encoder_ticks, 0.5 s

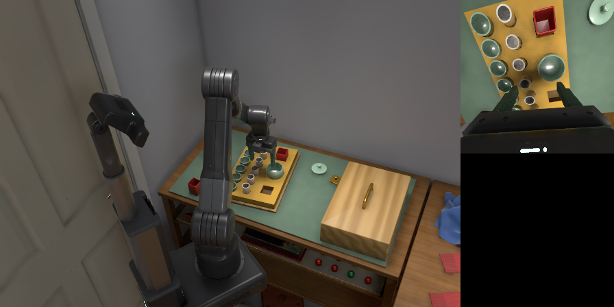R joints -48 43 91 0 46 17, 430 317 134, 1 0 -100, 53 -85 0, 80. Torso joints 493. Base. Camera -276 -917 1445, 31 68 -66, 87 -49 -9
1498,2533,3084,2046,2570,2238,80,493,0,0,2048

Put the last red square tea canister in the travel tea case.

1328,2488,3167,2051,2538,2436,80,493,0,0,2048
